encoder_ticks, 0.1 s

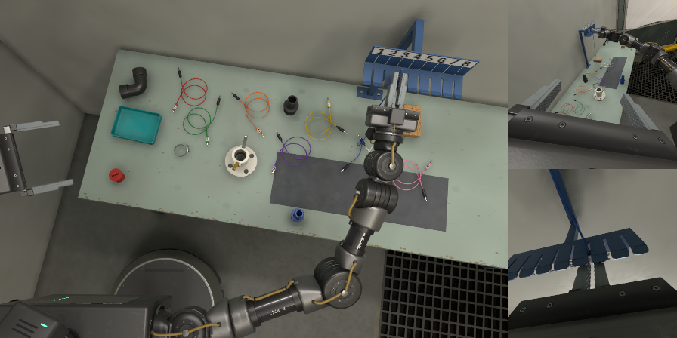R joints 88 77 -63 65 -6 4 80, 659 -754 422, 95 -15 28, 16 99 0, 8. L joints 118 25 -49 104 -67 11 -79, 445 -19 504, 31 -88 -36, -91 -17 -37, 110. Torso joints 621. Base. Camera 242 -413 1251, 23 0 -97, 1 -100 0
3045,2920,1326,2783,1976,2092,2960,8,3388,2335,1494,3233,1289,2175,1153,110,621,0,0,2048

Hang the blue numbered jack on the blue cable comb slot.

3044,2919,1326,2781,1977,2093,2960,28,3388,2335,1494,3233,1289,2175,1153,110,621,0,0,2048
